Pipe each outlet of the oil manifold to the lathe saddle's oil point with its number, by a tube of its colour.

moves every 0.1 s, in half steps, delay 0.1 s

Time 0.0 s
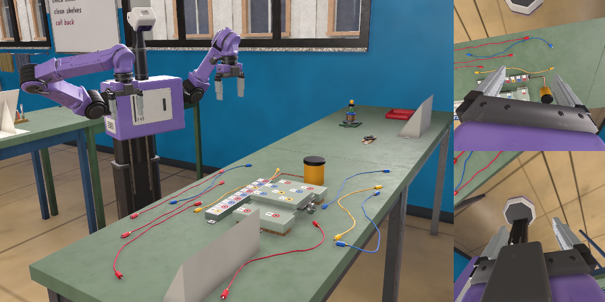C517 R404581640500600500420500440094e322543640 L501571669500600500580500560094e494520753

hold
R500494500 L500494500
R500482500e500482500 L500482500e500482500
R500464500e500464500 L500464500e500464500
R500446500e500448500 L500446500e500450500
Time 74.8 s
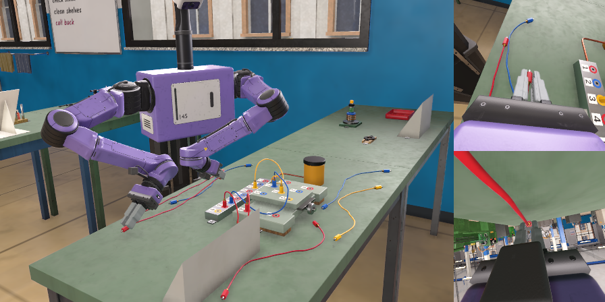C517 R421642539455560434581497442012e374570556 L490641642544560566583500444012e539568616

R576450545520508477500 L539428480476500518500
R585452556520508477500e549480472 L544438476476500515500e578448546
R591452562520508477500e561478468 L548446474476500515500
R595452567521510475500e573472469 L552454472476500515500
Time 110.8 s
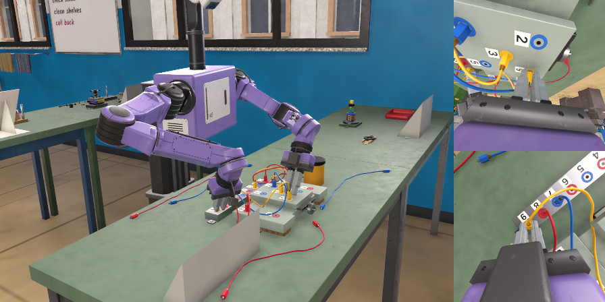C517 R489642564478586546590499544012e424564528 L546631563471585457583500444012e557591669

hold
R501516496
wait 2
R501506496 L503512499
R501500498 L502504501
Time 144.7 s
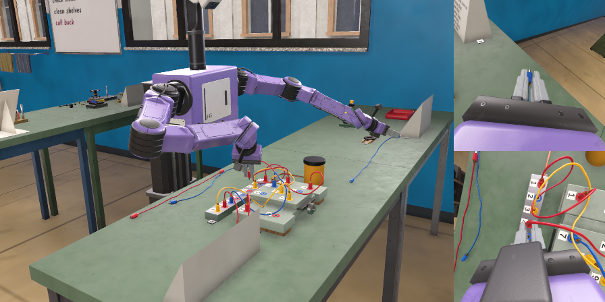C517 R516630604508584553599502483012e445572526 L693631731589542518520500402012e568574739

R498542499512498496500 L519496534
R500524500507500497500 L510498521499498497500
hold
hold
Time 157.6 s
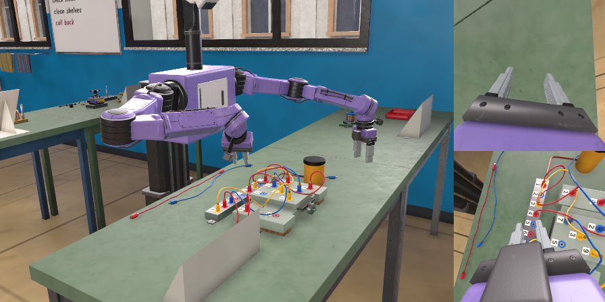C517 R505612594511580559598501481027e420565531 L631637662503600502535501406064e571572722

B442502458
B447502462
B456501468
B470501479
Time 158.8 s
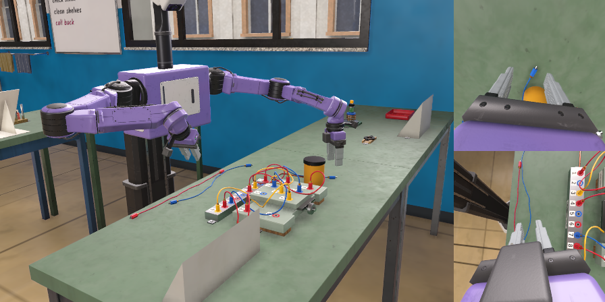C517 R467612606521580556594500466027e374565557 L602636653504600501519500402064e553572721

hold
hold
hold
hold
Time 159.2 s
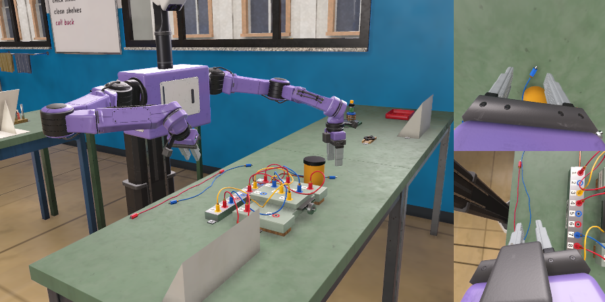C517 R467612606521580556594500465027e373565557 L602636652503600501519500402064e553572721

L499510494493510500460
L502524487487520501460
L503534485483528503468
L504532483481530504500
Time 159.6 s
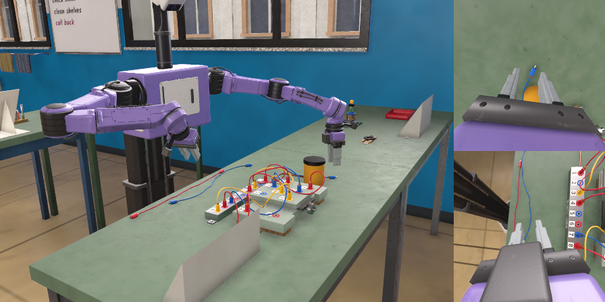C517 R467612606521580556594500465027e373565557 L602639651503600496512496401023e553573722

L501532484481530504500
L501532484482528502500
L500534488487520501500
L499532494
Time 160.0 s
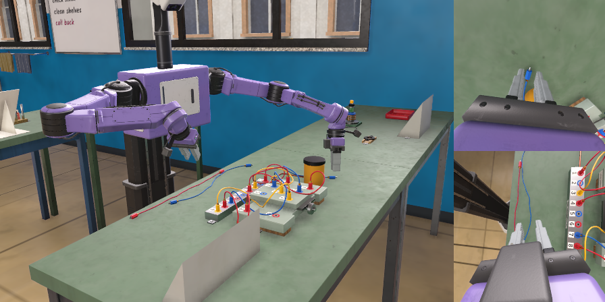C517 R467612606521580556594500465027e373565557 L602644648499599486495486401023e553576722

L500528500
L500522500
L500516500
L500510500
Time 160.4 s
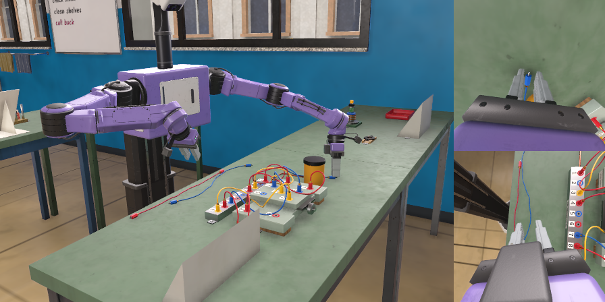C517 R467612606521580556594500465027e373565557 L602649648498598483491483402023e552578722

hold
hold
hold
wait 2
L500502500500500500477
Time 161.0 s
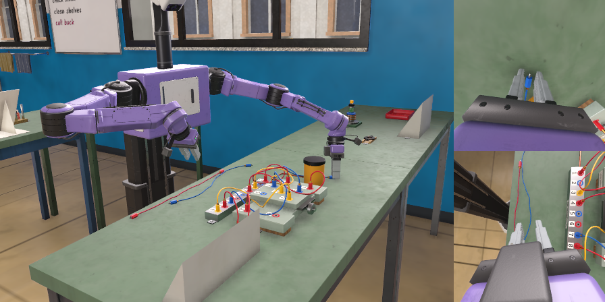C517 R467612606521580556594500465027e373565557 L602650648498599483491483402023e552578721

hold
hold
hold
hold
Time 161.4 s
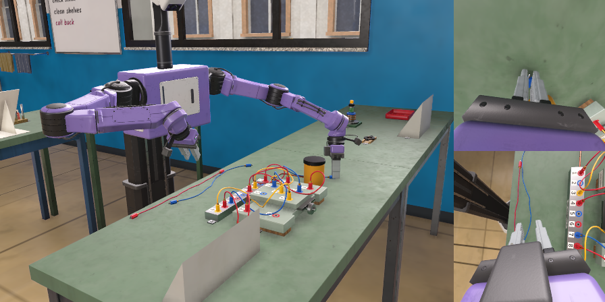C517 R467612606521580556594500465027e373565557 L603651648498599483491483402011e552578721

hold
L498502506500494500500
L496502517500490500500e499504521
L493502536504480501500e496504536
L488502552507472500500e495498547
L478500567512464500500
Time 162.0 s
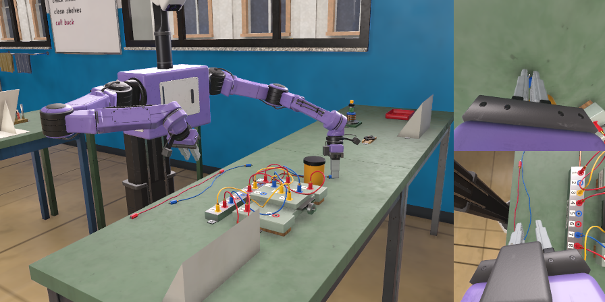C517 R467612606521580556594500465027e373565557 L602651650500599483497483401011e552579724

L465500575513460502500
L450500577514458504500
L439500575512456503500
L435502567511456505500
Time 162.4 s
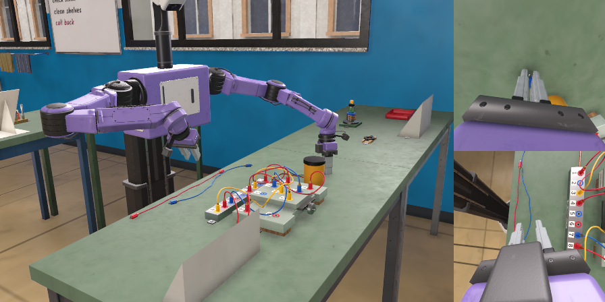C517 R467612606521580556594500466027e374565557 L596651663503599490521490403011e550576736

L436502558511456505500
L444502542510458507500
L454504530508462505500
L469504518507470504500e493504514
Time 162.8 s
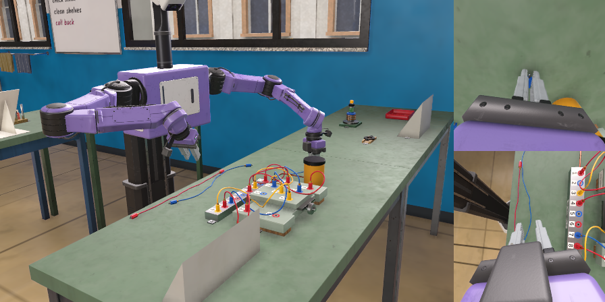C517 R467612606521580556594500466027e374565557 L585651674502600497547497412011e547572747

L482504510503480502516e496508507
L490504505e498504503
L497502501
hold
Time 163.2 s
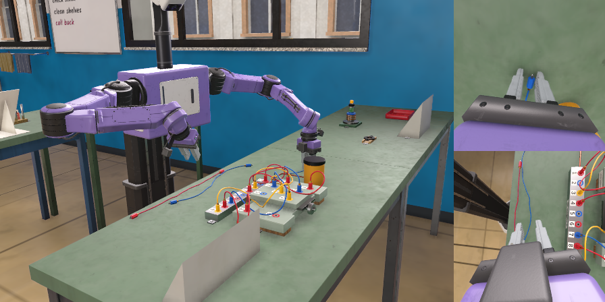C517 R467612606521580556594500465027e374565557 L580651676501600500559500419027e546572749

hold
L498498499509500489500
L497496498517500478500
L493494496522500469500
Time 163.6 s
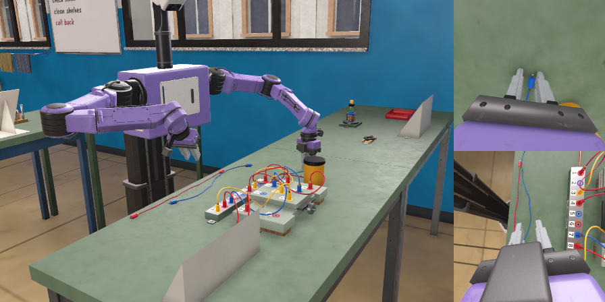C517 R467612606521580556594500465027e374565557 L580651676502600501559500420027e546572748

L493494496525500466500
L493494496525500466500
L496494495525500466500
L498494496525500466500
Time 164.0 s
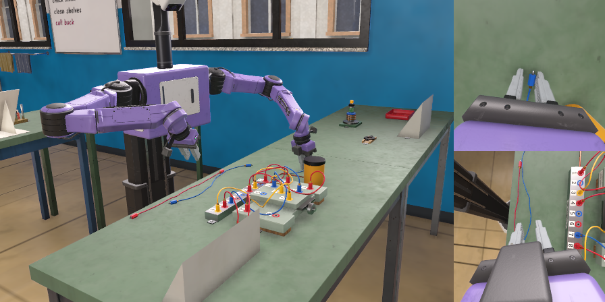C517 R467612606521580556594500465027e373565557 L579650675522596516559500420027e548572744

L498494496525500466500e509520461
L495496497525500466500
L494498498525500466500
L497496498525500466500
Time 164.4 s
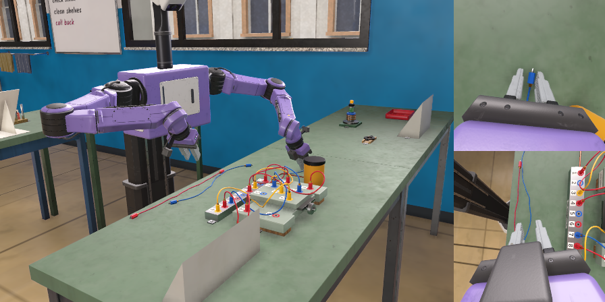C517 R467612606521580556594500465027e374565557 L579649675541586531560500420027e550575737

L497496498525500466500
L497496498525500466500
L497496498524500468500
L499498497515502477500
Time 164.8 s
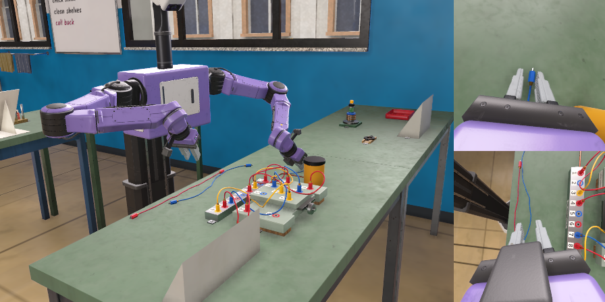C517 R467612606521580556594500465027e374565557 L578649674558569543560500420027e551578728

L498502499
L500504500
Le498508503
hold
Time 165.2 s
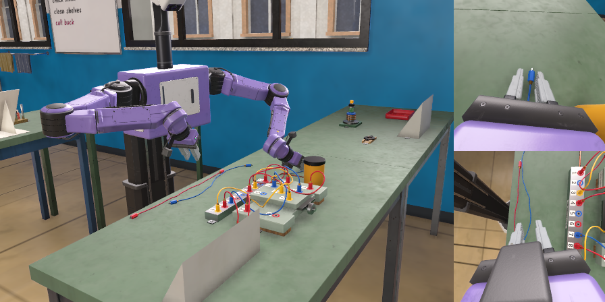C517 R467612606521580556594500465027e373565557 L578649674565560547559499419027e552579723

hold
hold
L500502500500500500473
hold
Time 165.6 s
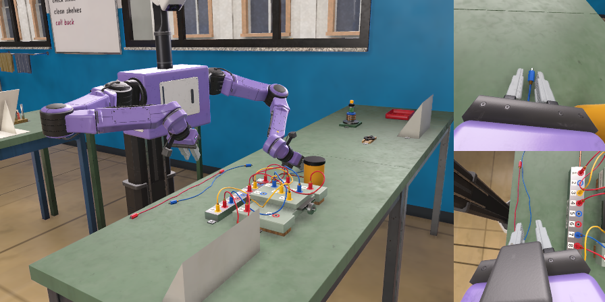C517 R467612606521580556594500465027e373565557 L578649674565560547559500419027e551580723

L502502501
hold
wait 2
L502494501496496502500
L502486501492492502500
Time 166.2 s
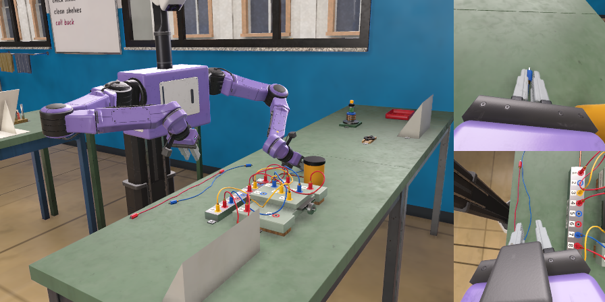C517 R467612606521580556594500465027e373565557 L577649674565560547559500419012e551580723

L502472501482486502500
L497460501476482504500
L488438497469478504500
L477422492467474503500e504462531
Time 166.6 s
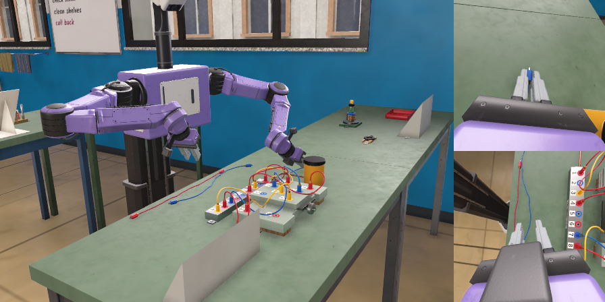C517 R467612606521580556594500465027e373565557 L578645674561565546565493424012e552577726

L462422489465472503500e501466527
L450432489465472503500
L437444490465472503500
L430452490466472504500
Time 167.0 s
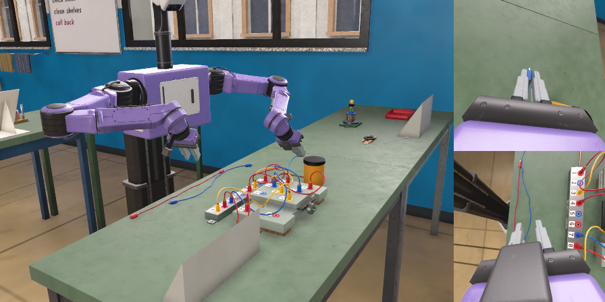C517 R467612606521580556594500465027e373565557 L572631672552576539576479439012e552571732

L426458490465470506500
L424464489463470505500
L423470486463472505500
L423474483463472505500
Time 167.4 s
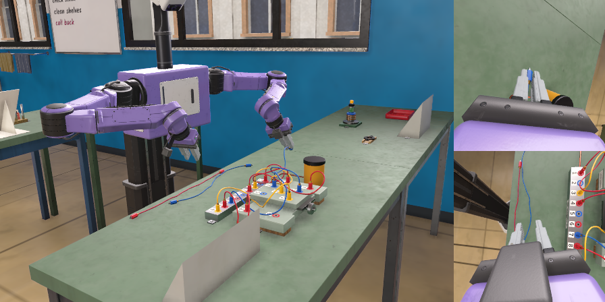C517 R467612606521580556594500466027e374565557 L557623670544585528587468462012e552564736

L423476479463472505500e499490502
L428476472463472505500e501492496
L432478465465472503500e505494489
L439480458465472503500e504496479
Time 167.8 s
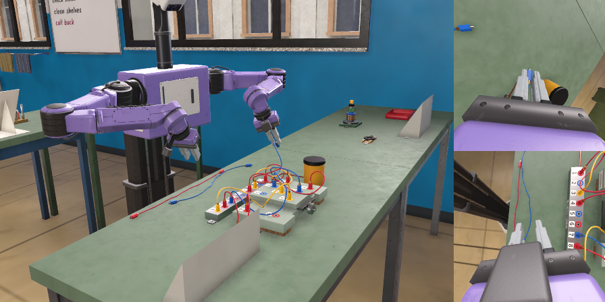C517 R467612606521580556594500466027e374565557 L545619666539591517592464483012e552562736

L445484449463472505500
L449484443463474505500
L454488439463474505500
L459488435463474505500
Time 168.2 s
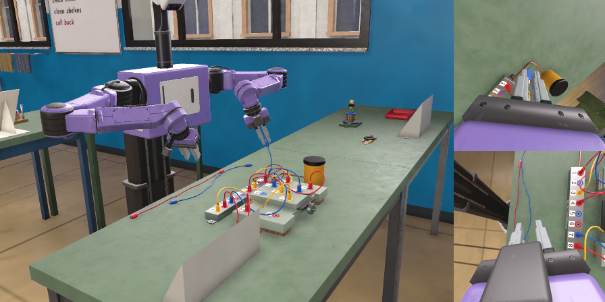C517 R467612606521580556594500466027e374565557 L534615658535594502593465508012e553561731

L464492431463472505500e506508458
L468498429463472505500e503516454
L469504430465472503500e503520452
L472512434463474502500e500524457
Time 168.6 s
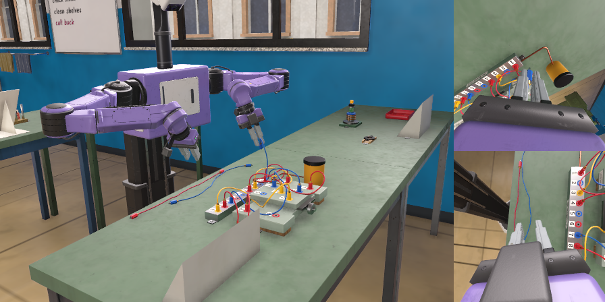C517 R467612606521580556594500465027e374565557 L528614645534593487590471531012e554562723

L471524438463474502500
L473538446462474504500
L474560456462474504500
L478578469463474505500e487566487
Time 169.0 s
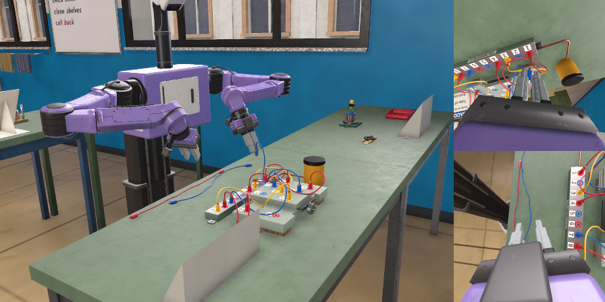C517 R467612606521580556594500465027e373565557 L522617633536589472583482552012e554567715

L483588482467476503500
L494586491472480503500
L507566490480486501500
L520546484487492501500
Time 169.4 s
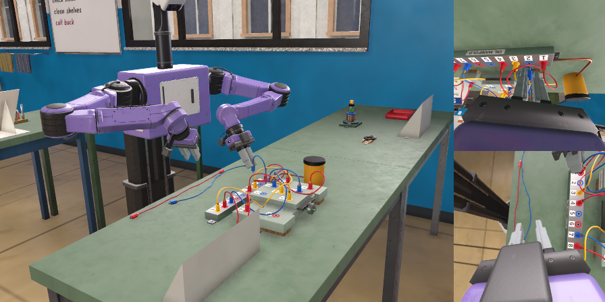C517 R467612606521580556594500465027e373565557 L519632629540582460574496567012e552578714

L530524472493496500500
L537514465e497504493
L530504472
hold
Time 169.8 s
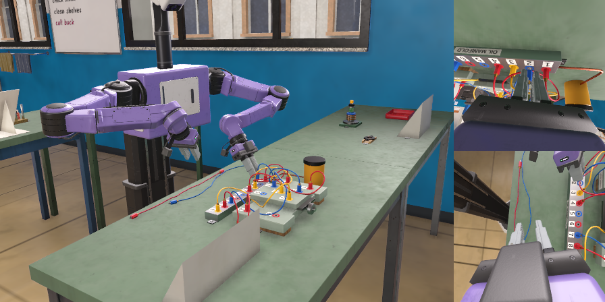C517 R467612606521580556594500465027e373565557 L524638624541580457571501570012e551580714

hold
hold
hold
L497500505514500504500
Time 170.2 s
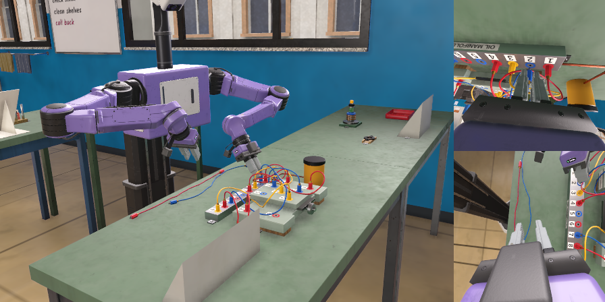C517 R467612606521580556594500465027e373565557 L526638623541580456572501570012e551580714

L493500510527500510500
L492500512537500517500
L493502510538500518500
L498504503537500520500e498486463
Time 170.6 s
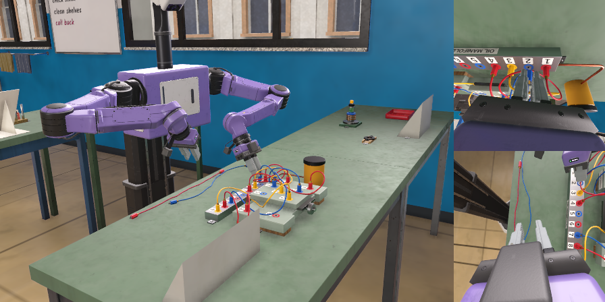C517 R467612606521580556594500465027e373565557 L525638624537587467572496570012e552578710

L501504496534500517500
L506502487521500511500
L508500484
L509500482502500501500
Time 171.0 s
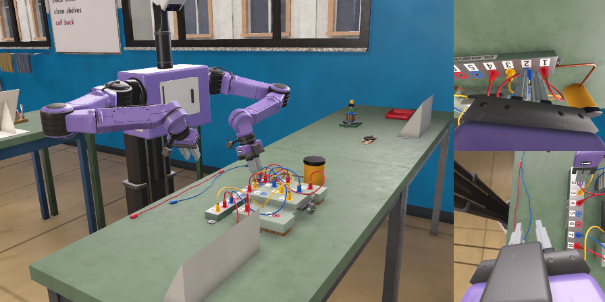C517 R467612606521580556594500465027e373565557 L525639624527595486572489568012e551576704

L508500484
L505500489
hold
hold
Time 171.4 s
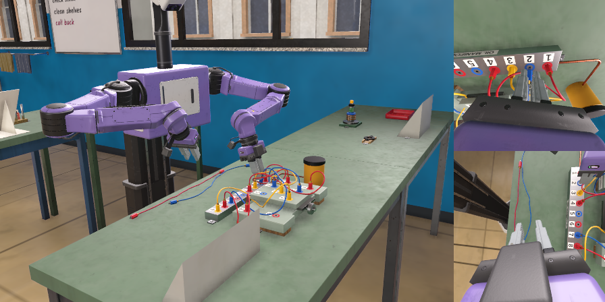C517 R467612606521580556594500465027e374565557 L527639621526596487573489568012e551575701

hold
L501500503487500494500e501512517
L498502506476500489500
L497504508468500484500
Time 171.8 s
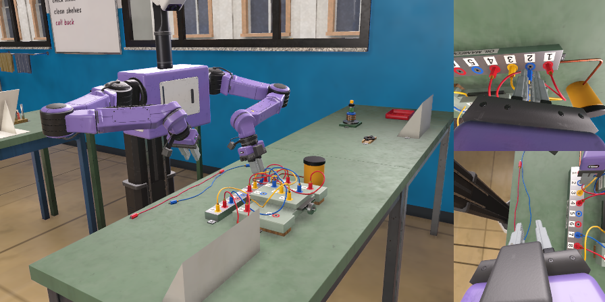C517 R467612606521580556594500465027e373565557 L527639621528594483572490568012e551576702

L496504509466500483500
L496504507468500484500
L496506507471500486500
L497506505479500489500e497520527
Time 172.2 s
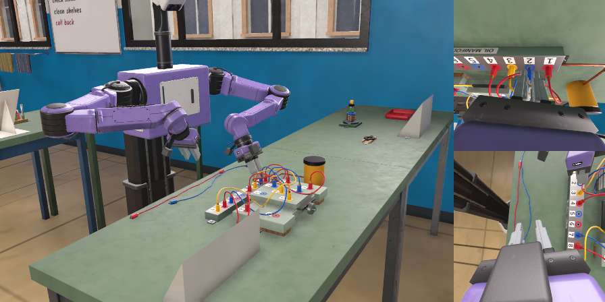C517 R467612606521580556594500465027e373565557 L526640622539584463571498570012e552580711

L498508503486500493500
hold
L499506502
L499506502502500501500
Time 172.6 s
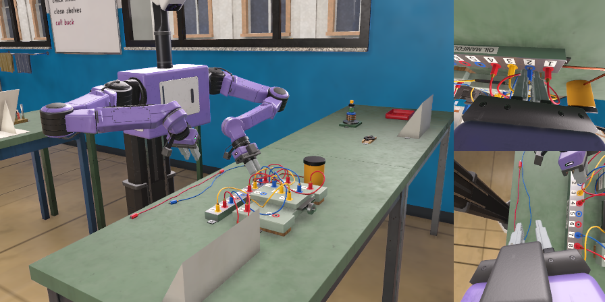C517 R467612606521580556594500465027e373565557 L526640623542579456571500570012e551582713

hold
hold
L497504501
L496502502
L497506501
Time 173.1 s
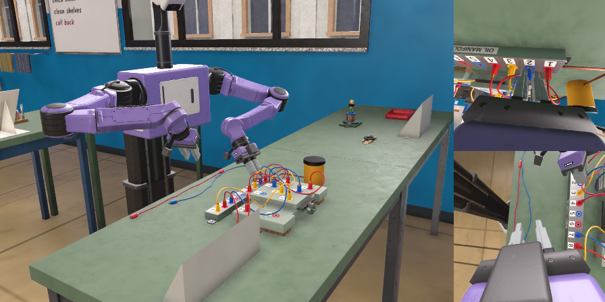C517 R467612606521580556594500465027e373565557 L526640623543579456571500570012e551582713

L497508501
hold
L500510500
hold
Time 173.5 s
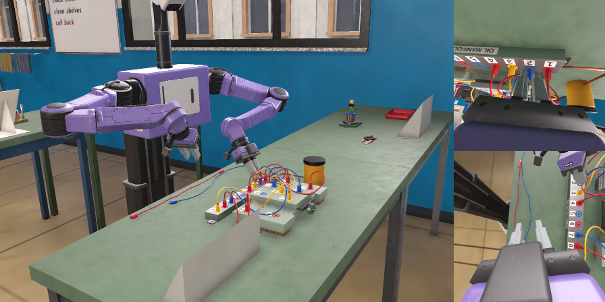C517 R467612606521580556594500465027e374565557 L525640623543579456571500570012e551582713

hold
L503508502
L505506503
L505508503
L503512502
L504516501
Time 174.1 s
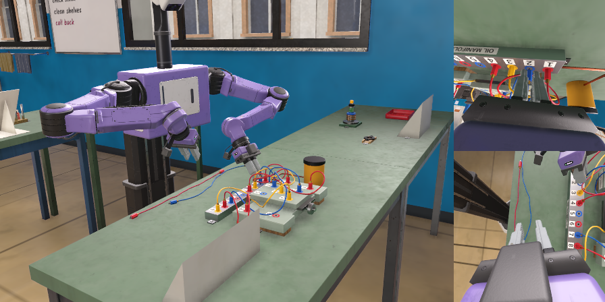C517 R467612606521580556594500465027e373565557 L526640623542579456572501570012e551582714

L503518499
hold
hold
L503516499
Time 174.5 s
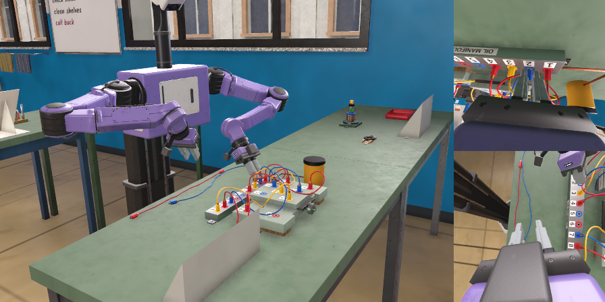C517 R466612606521580556594500465027e373565557 L526640623543579456572500570012e551582714

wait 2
L503520499
L503524499
L503528499
L504528501
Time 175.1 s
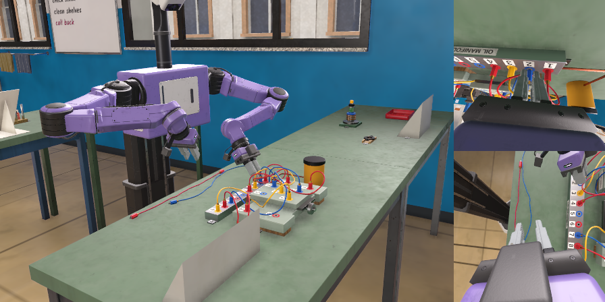C517 R466612606521580556594500465027e374565557 L526641623543578455571500570012e551582714

L504526501
hold
hold
L502510501
L499500502
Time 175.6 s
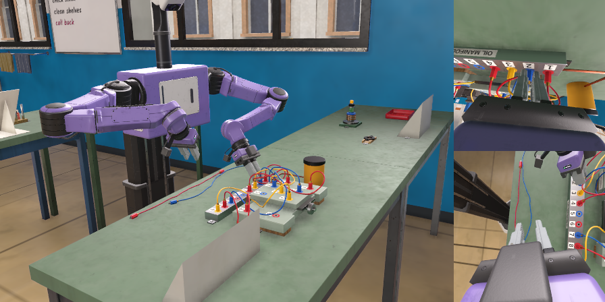C517 R466612606521580556594500465027e373565557 L526642623543578455572500570012e551582714

L499498502
hold
hold
hold
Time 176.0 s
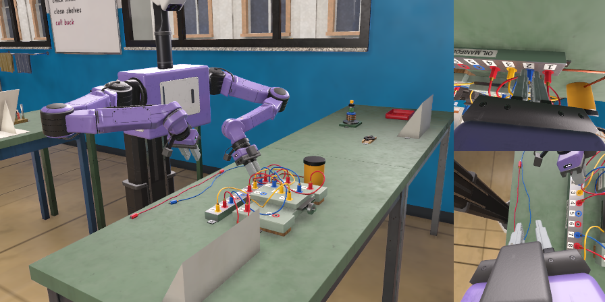C517 R467612606521580556594500465027e374565557 L526642623542580457572500570012e551582713

hold
L500498500500500500515
hold
hold
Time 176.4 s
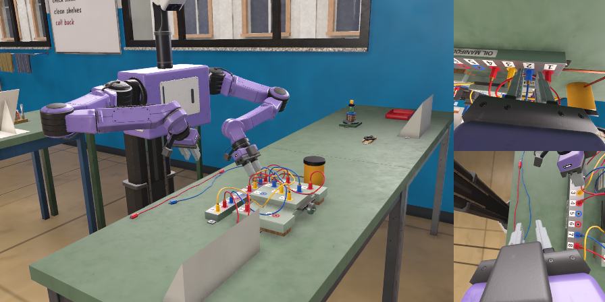C517 R467612606521580556594500465027e373565557 L526641623542580457572500570027e551582713

hold
L500500500
R498502496496502502500 L494490506
R496502495493504507500 L488478511
R493502493487506513500 L479458525505506496500e503490507
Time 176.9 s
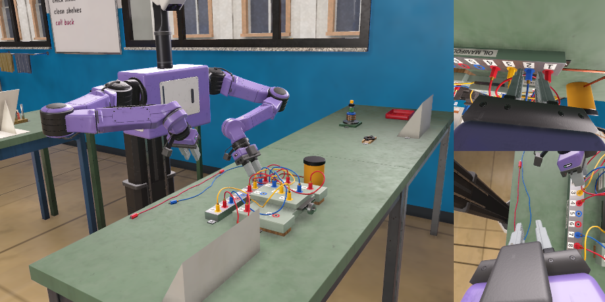C517 R467612606521580556594500465027e373565557 L525641623542580457571500570027e551582713

R491502492482508517500 L472442532510512492500e505482503
R490504489478510519500 L469424537518520488500e508468495
R492504487478510519500 L471412534523526484500e509452482
R490504486480510520500 L476416525528530480500e510448473
